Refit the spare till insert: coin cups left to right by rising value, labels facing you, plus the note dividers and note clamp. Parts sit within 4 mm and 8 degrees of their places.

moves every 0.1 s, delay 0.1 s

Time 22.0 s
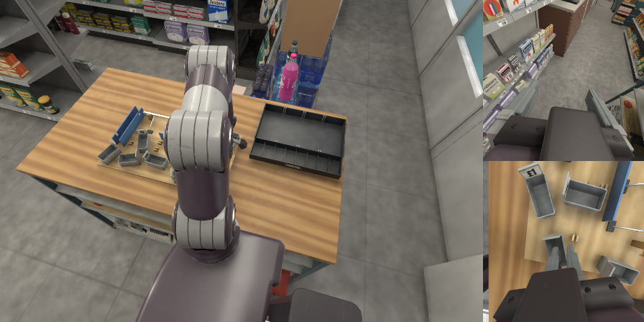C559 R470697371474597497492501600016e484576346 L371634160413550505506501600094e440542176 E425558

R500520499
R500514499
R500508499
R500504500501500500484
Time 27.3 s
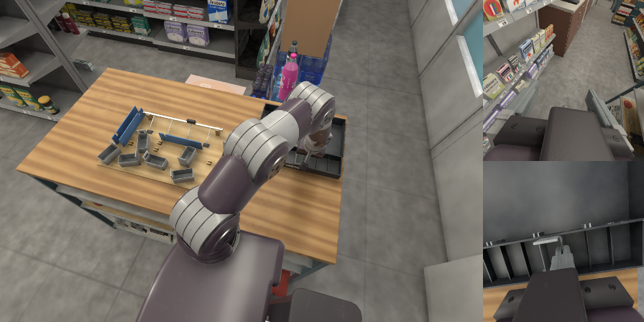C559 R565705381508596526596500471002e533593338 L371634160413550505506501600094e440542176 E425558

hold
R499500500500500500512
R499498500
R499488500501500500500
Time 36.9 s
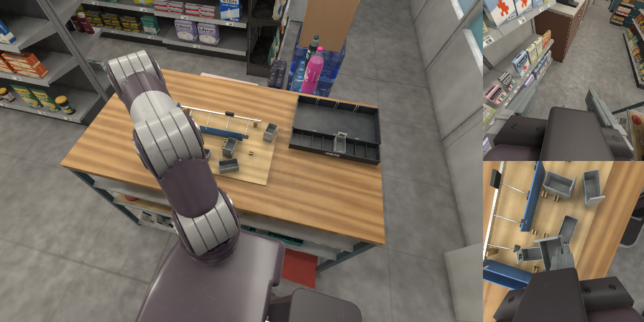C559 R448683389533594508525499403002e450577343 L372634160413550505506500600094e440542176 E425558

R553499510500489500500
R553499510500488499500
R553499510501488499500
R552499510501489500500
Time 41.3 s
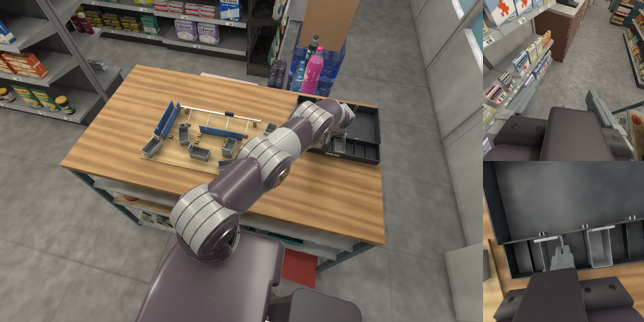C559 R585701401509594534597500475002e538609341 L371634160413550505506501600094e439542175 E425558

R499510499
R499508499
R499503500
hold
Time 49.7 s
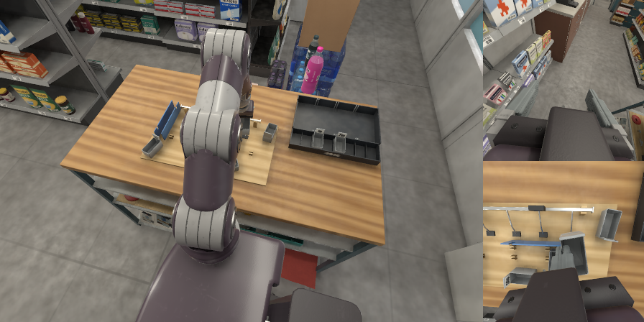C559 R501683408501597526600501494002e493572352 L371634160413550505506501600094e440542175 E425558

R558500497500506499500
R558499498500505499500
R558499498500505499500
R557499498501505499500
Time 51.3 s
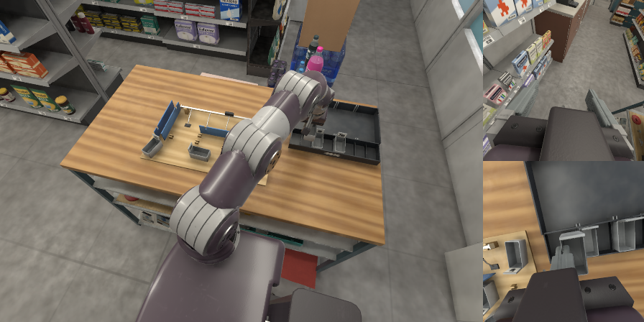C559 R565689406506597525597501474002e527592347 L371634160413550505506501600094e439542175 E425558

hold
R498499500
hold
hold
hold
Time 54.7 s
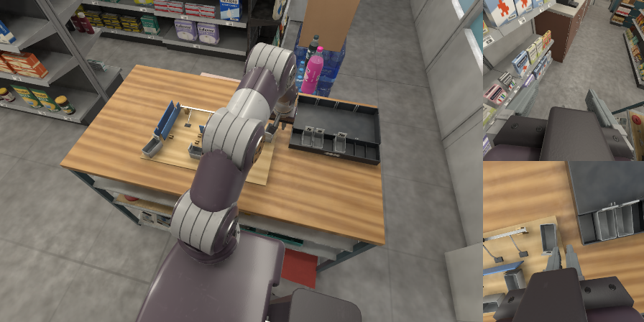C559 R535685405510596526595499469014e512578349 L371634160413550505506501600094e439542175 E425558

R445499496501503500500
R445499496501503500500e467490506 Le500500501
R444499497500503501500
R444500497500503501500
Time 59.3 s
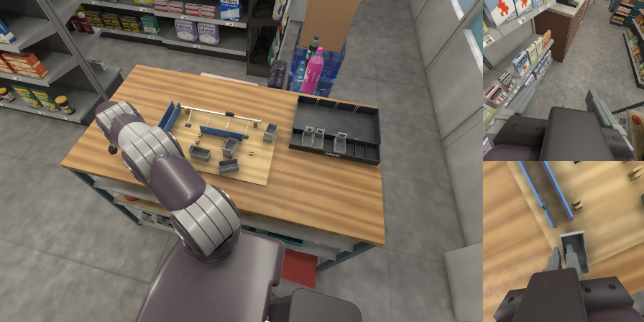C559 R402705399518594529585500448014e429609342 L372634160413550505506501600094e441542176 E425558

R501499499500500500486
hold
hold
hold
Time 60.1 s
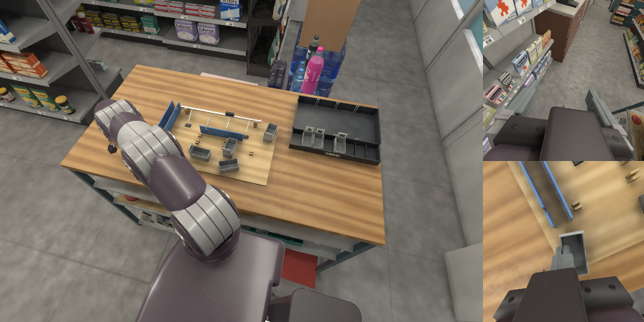C559 R402703399518594529585500448002e429607341 L372634160413550505506501600094e441543176 E425558

R504453500
R517456504
R532466509500499499500
R544481514499498499500
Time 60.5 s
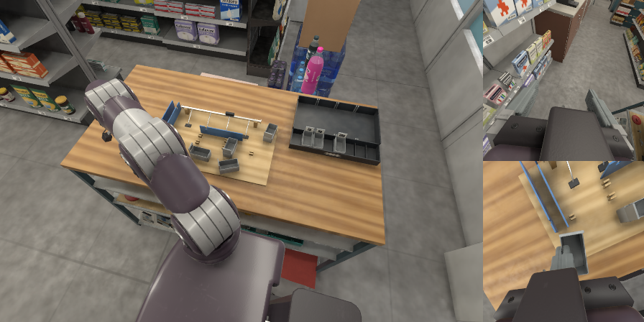C559 R407686400517594530585501448002e432592341 L372635160413550505506500600094e441543176 E425558

R550493517499498500500
R552499518500498500500
R553499517500497500500
R552498516
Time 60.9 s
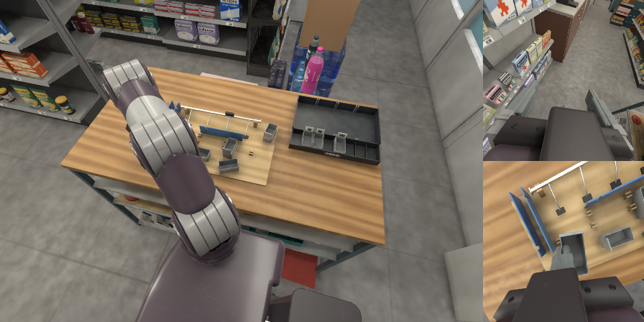C559 R427683407516594530587500451002e443584345 L372634160413550505506501600094e440543176 E425558

R553498514500498499500
R553498513501498499500
R553499511501498500500
R553499509500497500500
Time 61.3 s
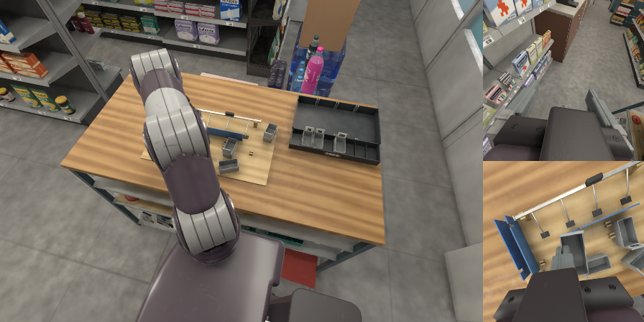C559 R450683414515594530589500454002e456580349 L372634160413550505506501600094e440543176 E425558

R554498508
R554498506500498499500
R554498503500498499500
R554499500501498500500
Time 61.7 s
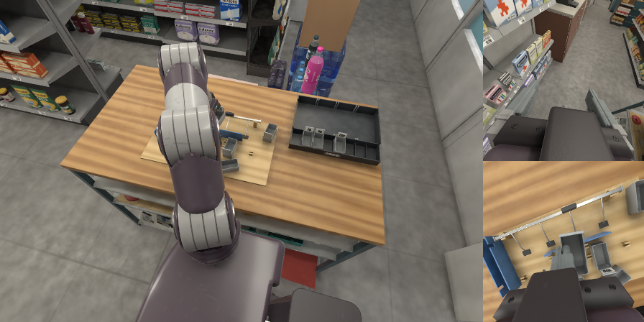C559 R473683417514594531591500458002e470578352 L372634160413550505506501600094e440543176 E425558

R553499497500498500500
R553498494500497499500
R553498492500497499500
R553499489
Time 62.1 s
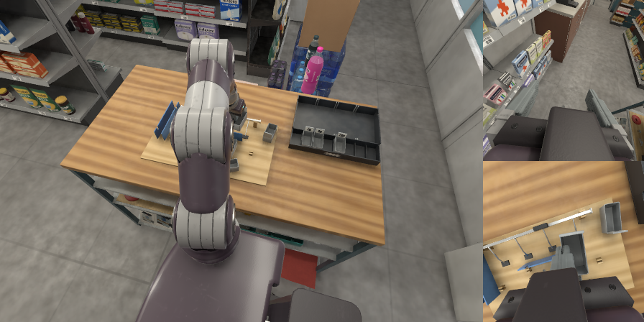C559 R496683415513594532593500462002e484576352 L371634160413550505506501600094e440543176 E425558

R553499486500498500500
R552498484
R551498482500498499500
R551499480500497499500
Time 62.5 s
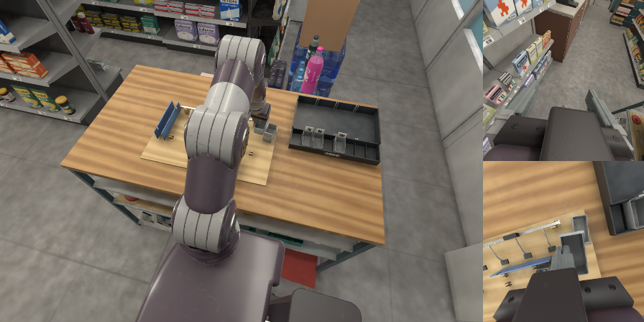C559 R518683409511594532593501464002e498574350 L371634160413550505506501600094e440543176 E425558

R550499478
R549499476500498499500
R548499475500497499500
R547500473
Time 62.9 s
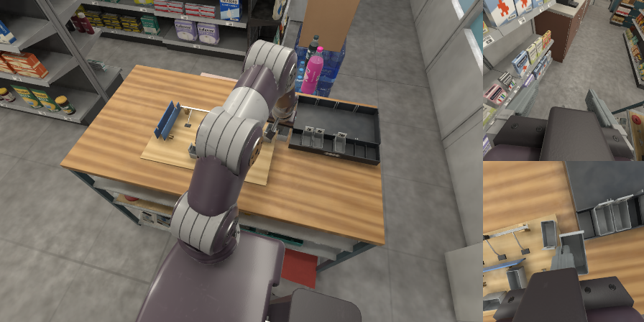C559 R540683400510594533595501468002e511574344 L371634160413550505506501600094e440543176 E425558

R546499472499498500500
R545499472499497499500
R545500471500497499500
R543501472500498499500
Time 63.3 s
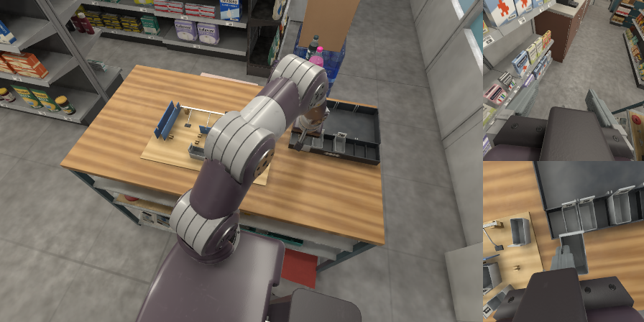C559 R560683388509594533596500472002e523576336 L371634160413550505506501600094e440542176 E425558

R539504474
R528507482500499500500
R515509490
R505506497
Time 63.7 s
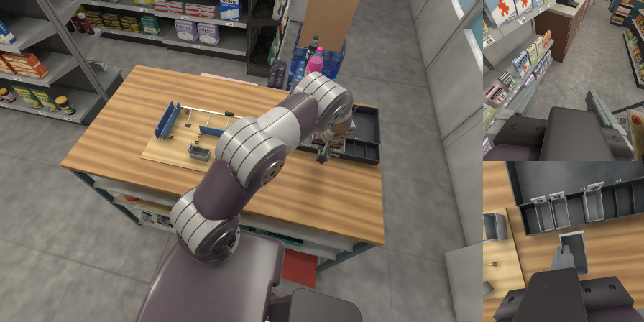C559 R575685379508594533597501474002e532580330 L371634160413550505506500600094e439542176 E425558

hold
hold
hold
hold
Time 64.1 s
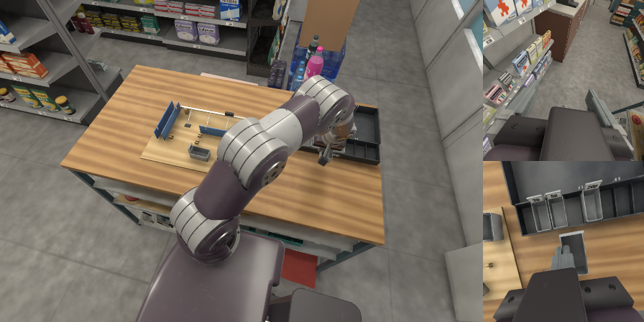C559 R575686378508594533597501474002e534582329 L371634160413550505506501600094e440543176 E425558

hold
hold
R497499499
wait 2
R499498500
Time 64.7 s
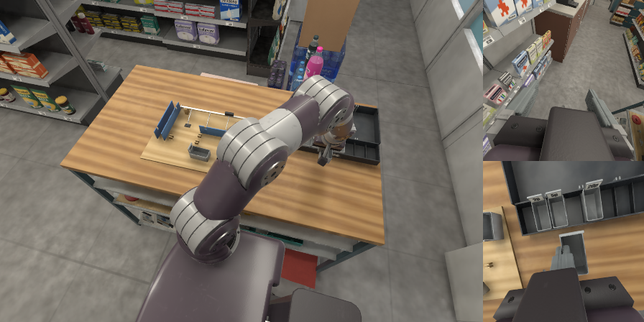C559 R575687378508594533597501474002e533582329 L371634160413550505506501600094e440542176 E425558

hold
B497499500
B489495500
B476489500
B464483500
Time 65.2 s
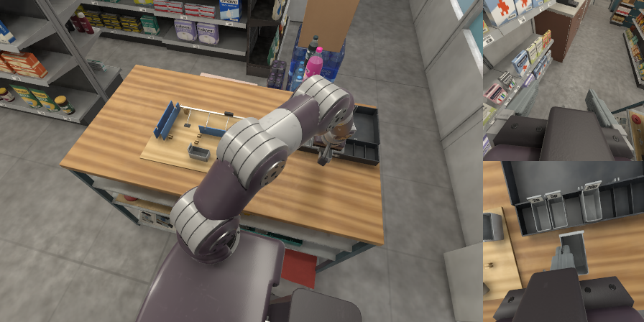C559 R576686378509594533597500474002e535582329 L372635160414550505506500600094e441543176 E425558

B455479500
B448475500
B444474500
B444474500
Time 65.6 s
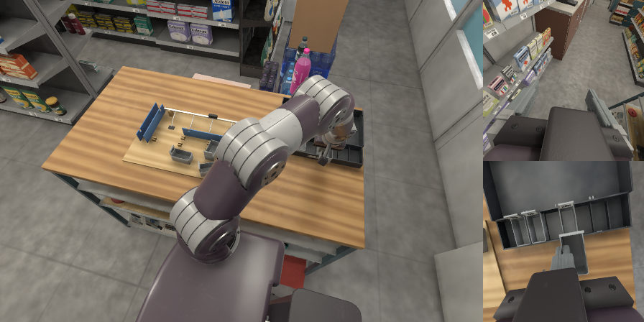C559 R575686378508594533597501474002e534582329 L372634160413550505506500600094e440542176 E425558

B447475500
R498498499500500499500 B453478500
B461482500
B472487500
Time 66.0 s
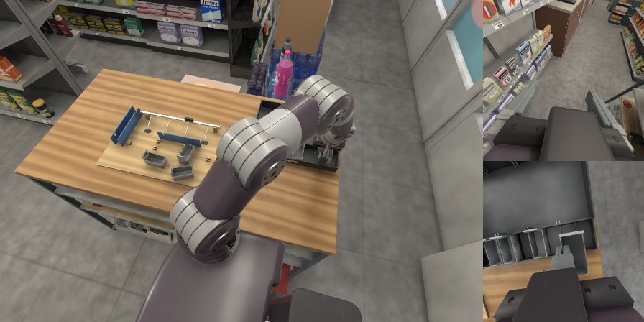C559 R574687378508594533597501474002e532582329 L371634160413549505506501600094e438542176 E425558

B484492500
hold
hold
hold
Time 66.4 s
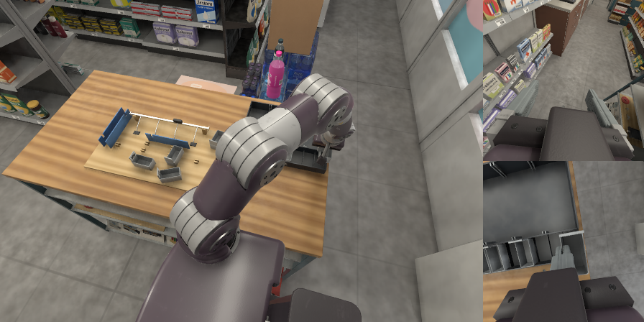C559 R574687378509594533597500474002e531581329 L370634160413549505506501600094e437543175 E425558

hold
hold
hold
hold
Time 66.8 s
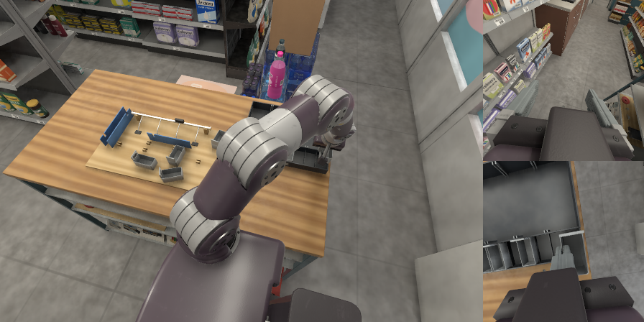C559 R575686378509594533597500474002e534582329 L371634160413550505506501600094e440543176 E425558

hold
hold
hold
hold
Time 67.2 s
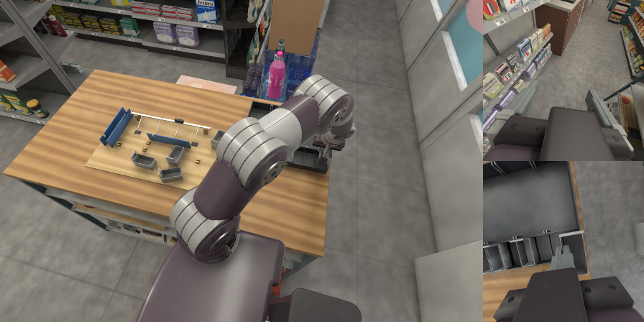C559 R575686378509594533597500474002e533582329 L371634160413550505506501600094e440543176 E425558

hold
hold
hold
hold
R500506501
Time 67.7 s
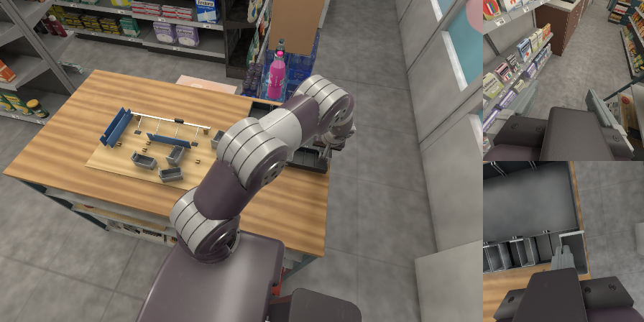C559 R575686378509594533597500474002e533582329 L371634160413550505506501600094e440542176 E425558

R502514503
R502521503
R502523502501499500500
R500520500
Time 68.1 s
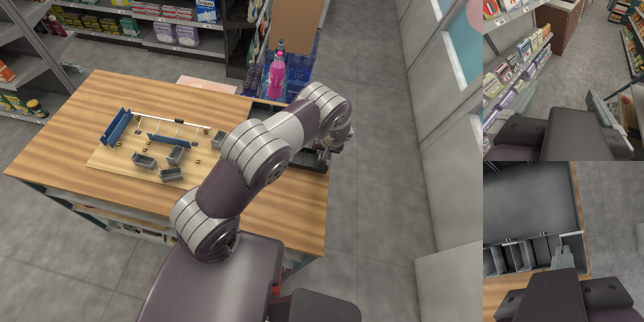C559 R576693380508594533597500474002e535587331 L371634160413550505506501600094e440542176 E425558

R499516499
R499514499
R499514499
R499513500
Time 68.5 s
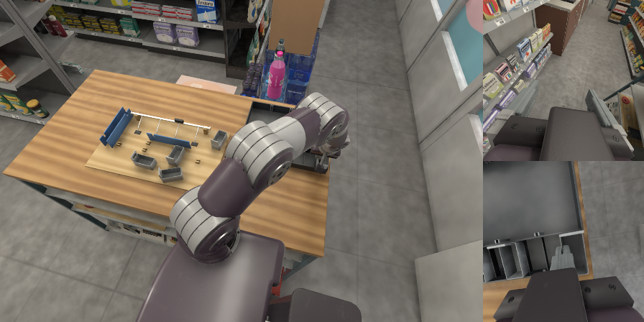C559 R576701380508594534597501475002e536594331 L371634160413550505506500600094e440542176 E425558

R499511500
R498507499
R498503499
hold
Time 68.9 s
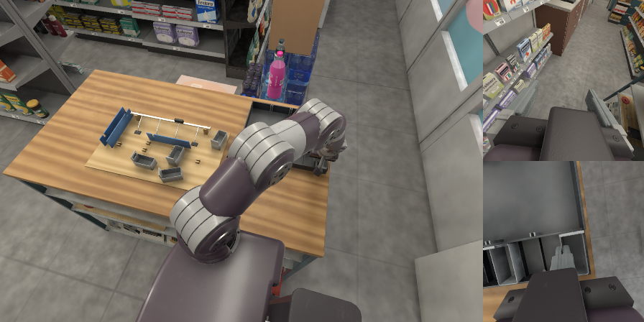C559 R576706380508594534597500475002e537598332 L371634160413550505506501600094e439542176 E425558

R499500500
hold
hold
R499499500500500500512
R499497500
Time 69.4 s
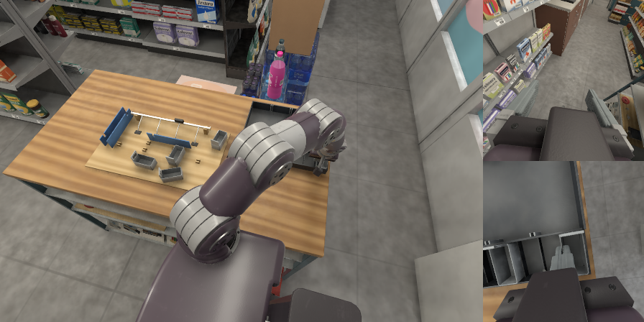C559 R576706380508594534597500475002e537599332 L371634160413550505506500600094e440543176 E425558

R499487500
R498474499
R495460498
R489453498500499500500
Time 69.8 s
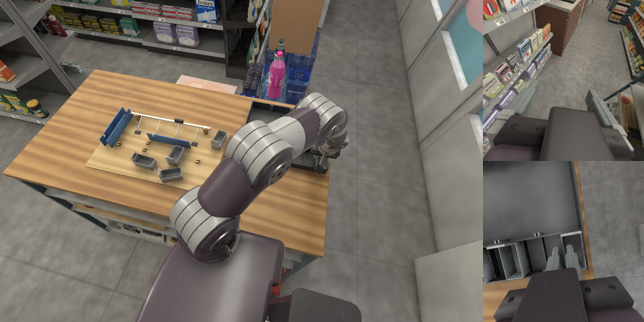C559 R576699379508594534597500475014e536594331 L371634160413550505506501600094e439542176 E425558

R475462496498492499500
R461477493496485498500
R452490491495482498500
R450497491494481498500
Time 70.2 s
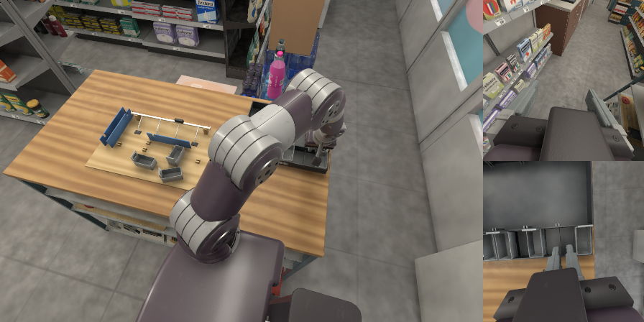C559 R564685378506595532599497488014e529579330 L371634160413550505506501600094e440543176 E425558

R449500491495481498500
R449500491495481498500
R449500490495481499500
R449499491496481499500
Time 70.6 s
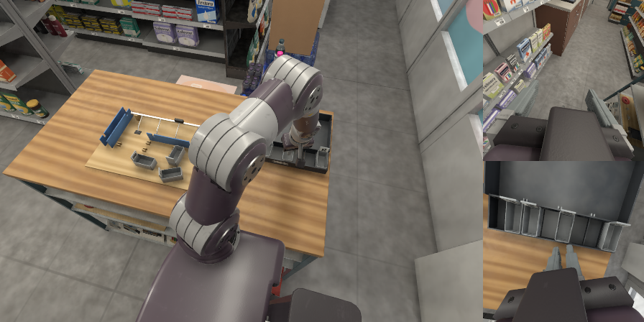C559 R543685374502597526598493516014e519572330 L371634160413550505506501600094e440542176 E425558

R449499491496480500500
R449500491496480500500
R449500491497481500500
R449500491497481500500
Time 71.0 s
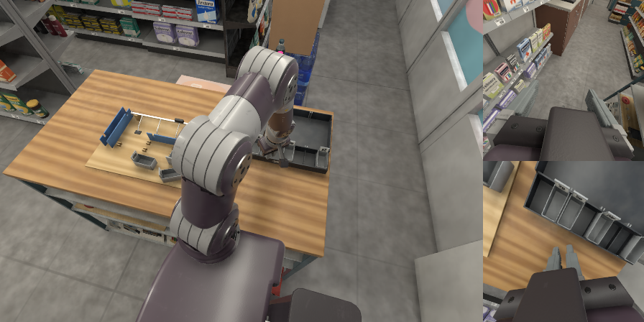C559 R522685371497598520590494543014e509568331 L371634160413550505506501600094e440543176 E425558

R450499491497480500500
R450499490497480501500
R450499490498481501500
R450500491498481502500
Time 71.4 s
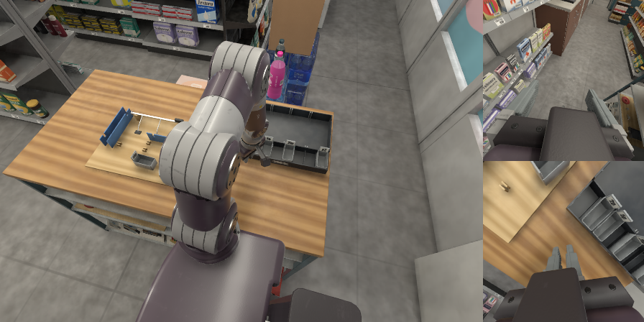C559 R501685367493599515574495567014e497566331 L371634160413550505506501600094e440543176 E425558

R450500491498480502500
R450499491498480502500e474499500
R450499491499481502500e474499500
R450499492499481503500
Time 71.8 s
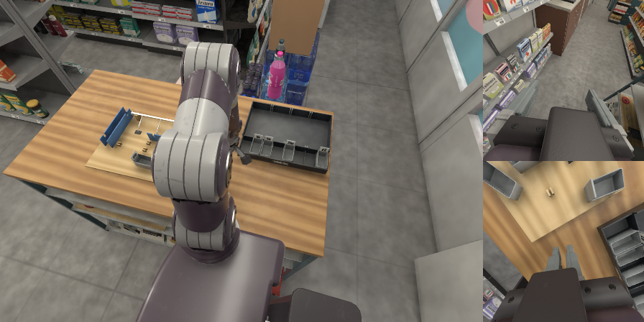C559 R480686364488599510553498585014e486565331 L371635160413550505506501600094e440543176 E425558

R450499492499481503500
R450499491499480503500
R450499491499480504500
R451499492500481504500
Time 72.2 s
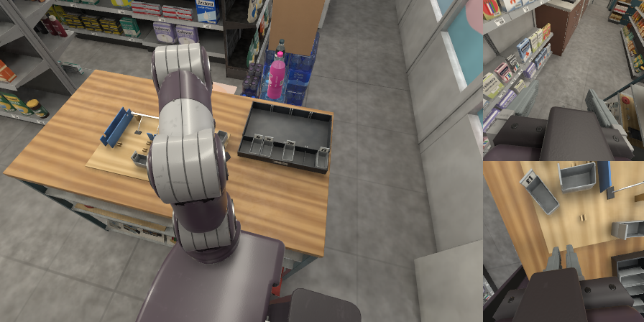C559 R459686361483598504527501596014e474566331 L372635160413550505506501600094e440543176 E425558

R451499491500481504500
R451499491500481504500
R451500492500481505500
R455501493501482505500
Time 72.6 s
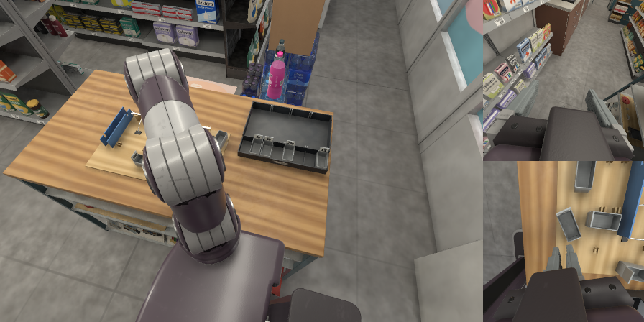C559 R438686357479598499500501600014e464567329 L372635160413550505506501600094e440543176 E425558

R466503494501487504500
R478504497500492503500
R490503498
R497500499500499501500
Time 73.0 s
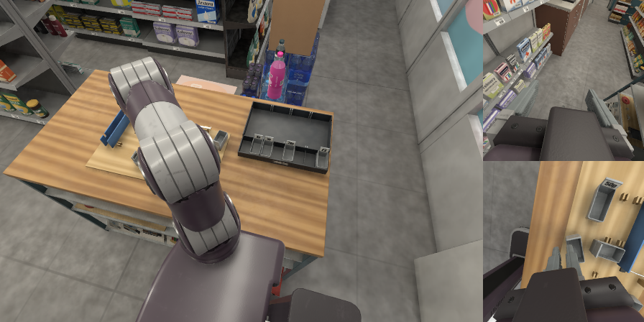C559 R425687355475597495483500598014e457571329 L372635160413550505506500600094e440543176 E425558

hold
R500499500
hold
R503500501
R506500503
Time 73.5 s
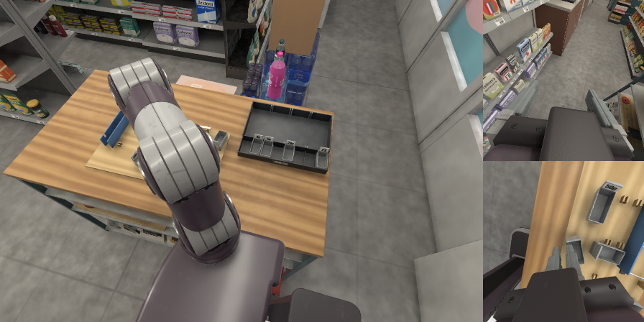C559 R425687355475597495482500598014e456572328 L372635160413550505506500600094e440543176 E425558

R507499504
R507500504
R507506504500499500500
R506514503
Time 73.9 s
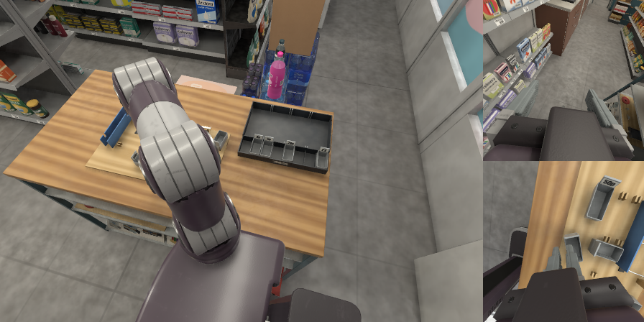C559 R427688357475597495482500598014e458572329 L372635160413550505506500600094e440543176 E425558

R505521502
R504525501
R502525501
R501523500
